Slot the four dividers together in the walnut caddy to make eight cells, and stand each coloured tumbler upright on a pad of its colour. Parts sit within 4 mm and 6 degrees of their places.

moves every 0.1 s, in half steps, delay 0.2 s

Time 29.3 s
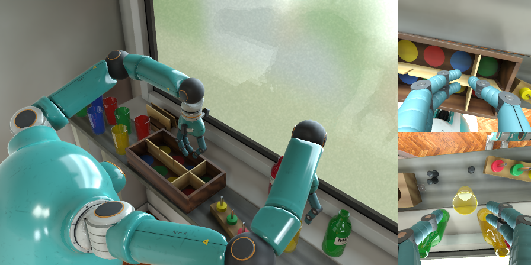C538 R559691410499600499432500574069t500456646i512543647m488543647e522654350 L492701480498600503580503440011t500514646i512486647m488487647e435648523

L446504606500446496500
L446506604499444494500
L446504604499444494500e406498549
L445504606500446496500e408498540
L446504606500446496500e412504533
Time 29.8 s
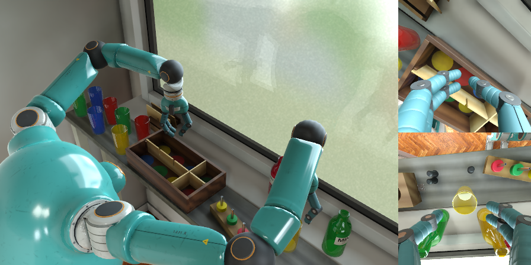C538 R559691411499600499432500574069t500456646i512543647m488543647e522654350 L478702508503600503599498486012t500515646i512486647m488486647e414648541

L446506604500446496500e413504526
L446506604500446496500
L447506603499446494500
L448510600499446494500
L452510594500450496500
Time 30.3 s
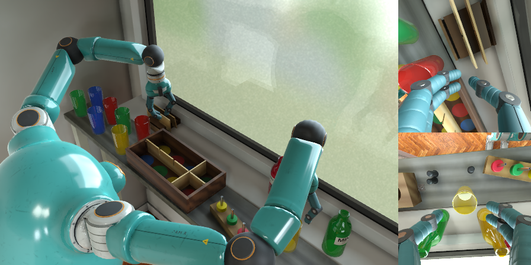C538 R559691411499600499432500574069t500456646i512543647m488543647e522654350 L464703536506600504593493536012t500515646i512486647m488486647e389648549

L464510573501462497500
L478508546501476497500
L490504520502488499500
L496500506
hold
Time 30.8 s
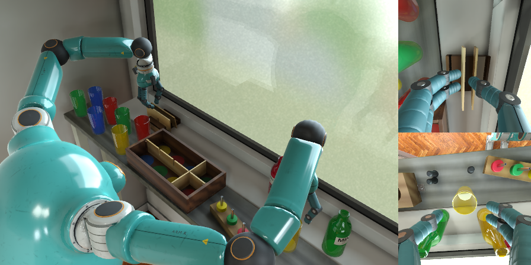C538 R559691411499600499432500574069t500456646i512543647m488543647e522654350 L454705556508599506574490567012t500515646i512486647m488486647e375651551

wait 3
L501500497
hold
L502500499
hold
hold
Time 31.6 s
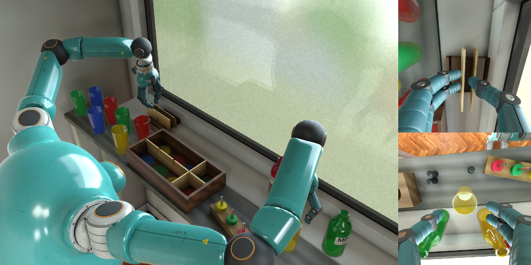C538 R559691411499600499432500574069t500456646i512543647m488543647e522654350 L454705556508599507574490567012t500515646i512486647m488486647e375651551

L500514500500498500500
L500528500
L500534500
L500532500
L500526500e498502501
L500520500
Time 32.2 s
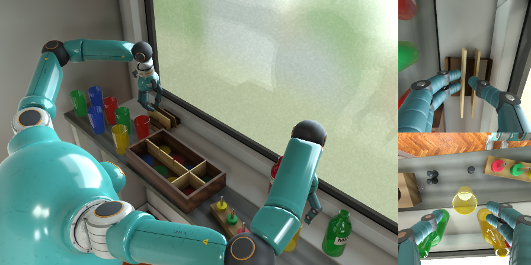C538 R559691411499600499432500574069t500456646i512543647m488543647e522654350 L454710556508599507573490568012t500515646i512486647m488486647e375653552

hold
hold
L500500500
hold
hold
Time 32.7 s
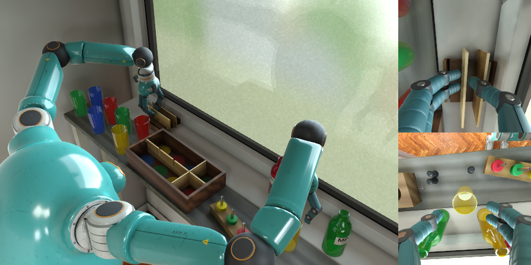C538 R559691411499600499432500574069t500456646i512543647m488543647e522654350 L454714556508599507573490568012t500515646i512486647m488486647e375653552

hold
hold
hold
hold
hold
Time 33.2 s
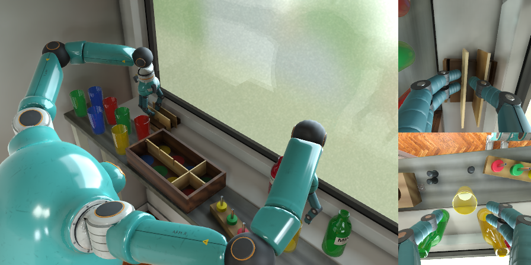C538 R559691411499600499432500574069t500456646i512543647m488543647e522654350 L454714556508599507573490568012t500515646i512486647m488486647e375653552

hold
hold
hold
hold
hold
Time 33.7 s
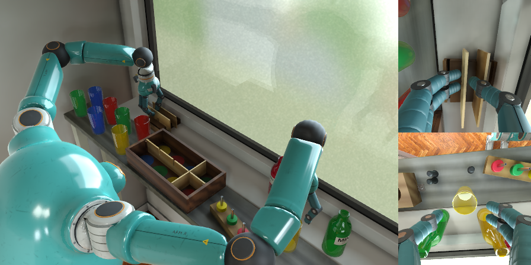C538 R559691411499600499432500574069t500456646i512543647m488543647e522654350 L454714556508599507573490568012t500515646i512486647m488486647e375653552

hold
Lt500495500i500505500m500505500
hold
Lt500495500i500505500m500505500
Lt500495500i500506500m500505500
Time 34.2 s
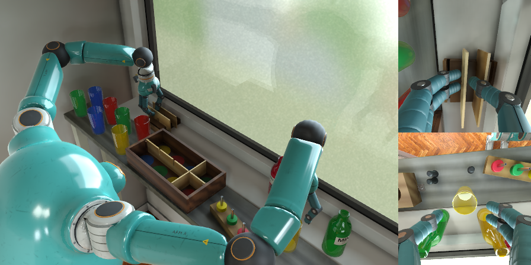C538 R559691411499600499432500574069t500456646i512543647m488543647e522654350 L454714556508599507573490568010t500514646i512487647m488487647e375653552

L500488500t500499500i500506500m500505500
L500464500t500496498i500503499m500503499
L500438500t500487493i500509495m500509495
L502416495500504500500t500479488i500514492m500514492
L506416486501512502500t500478488i500516492m500516492
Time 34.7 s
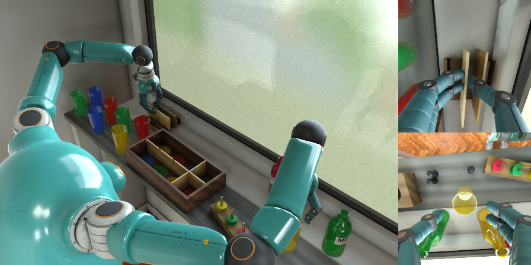C538 R559691411499600499432500574069t500456646i512543647m488543647e523654350 L454711556508599507573490568002t500511646i512493648m488492647e375652552

L513440472502524504500i500516492m500516492
L520468450501538506500
L531488430501548506500e539488494
L537498416501554506500e548488493
L539502410501556506500
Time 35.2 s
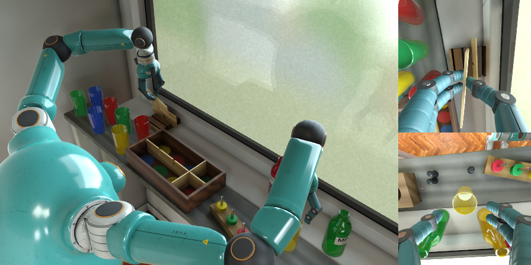C538 R559691411499600499432500574069t500456646i512543647m488543647e522654350 L457694550507600506584491554000t500508645i512493646m488493646e379647550

L539506410501558506500
L539504410501558506500
L537506411501556506500
L538506408501556506500
L539504410501556506500e571494473
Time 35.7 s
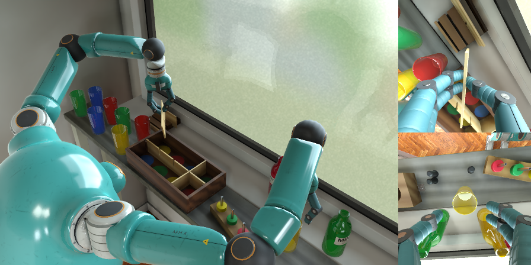C538 R559691411499600499432500574069t500456646i512543647m488543647e522654350 L467694526503600505600496503000t500508645i512493646m488493646e395645547

L539504410500556504500e570492466
L537506411500556504500
L537504411503558505500
L535506421503552505500
L528502438500538504500
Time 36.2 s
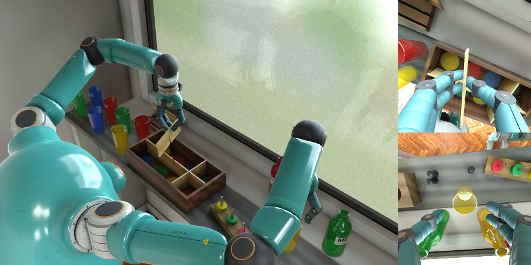C538 R559691411499600499432500574069t500456646i512543647m488543647e522654350 L477695501501600506588502452000t500508645i512493646m488493646e414644539

L515502462499524503500
L506502484
L501500497499502498500
hold
hold
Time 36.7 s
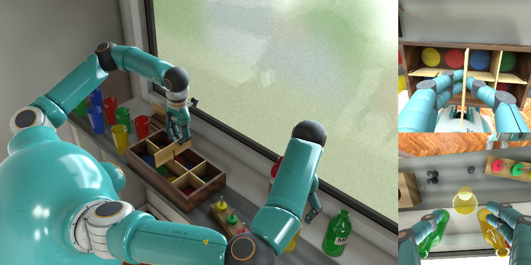C538 R559691410499600499432500574069t500456646i512543647m488543647e522654350 L483696487499600507568506427000t500508645i512493646m488493646e426645531

hold
L500508500502498504500
L500516500503498505500
L500516500502498504500
L500510500
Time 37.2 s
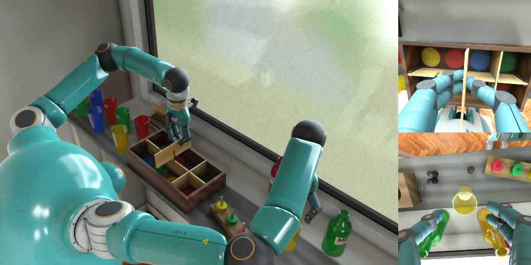C538 R559691411499600499432500574069t500456646i512543647m488543647e522654350 L483698487498600507569507428000t500508645i512493646m488493646e426645531

L499506498
L499506498
L499506498
L499506498
L500508500499500503500
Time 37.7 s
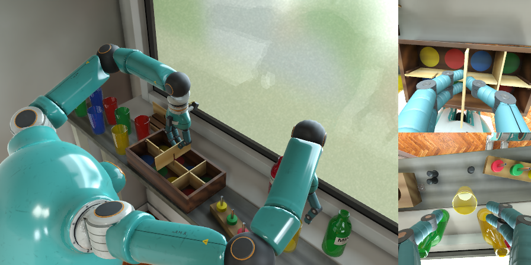C538 R559691411499600499432500574069t500456646i512543647m488543647e522654350 L482700486497600508569508428000t500508645i512493646m488493646e427646530

L501510502
L502514504497500504500t500480490i500517491
L502518504495500504500
L501514502
L501506502498500501500
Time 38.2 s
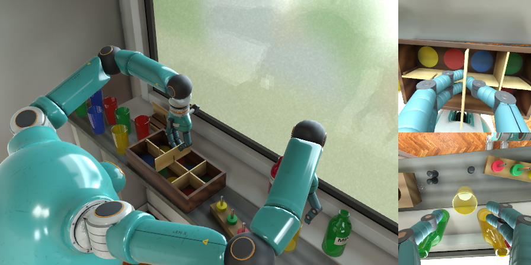C538 R559691410499600499432500574069t500456646i512543647m488543647e522654350 L483703487494600506569508428000t500508645i512493646m488493646e428648530

L500500500
hold
L500502500
L500514500
L500526500
